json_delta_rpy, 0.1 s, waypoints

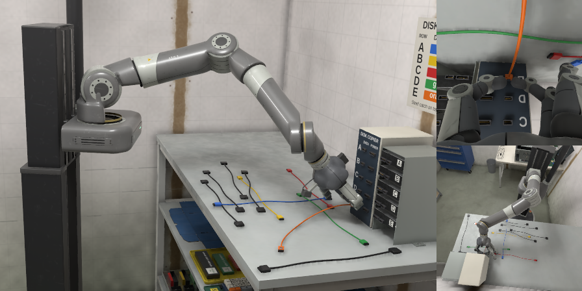R 832 -140 53, 63 23 -74, -32 95 2, 7, tips 0 -17 158, 30 107 171, 0 14 160, -30 99 175. Base. Camera 432 -1663 613, 0 97 -26, 100 2 5

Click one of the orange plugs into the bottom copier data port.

{"arm": {"position": {"x": -0.2, "y": 0.4, "z": 0.3}, "rotation": {"roll": 0.1, "pitch": 0.5, "yaw": 0.1}, "grip": 0.08, "thumb": {"thumb_x": 0.0, "thumb_y": -3.1, "thumb_z": 0.0}, "index": {"index_x": 0.0, "index_y": 0.9, "index_z": -0.8}, "middle": {"middle_x": 0.0, "middle_y": 3.1, "middle_z": 0.2}, "ring": {"ring_x": 0.0, "ring_y": -0.2, "ring_z": 0.1}}}
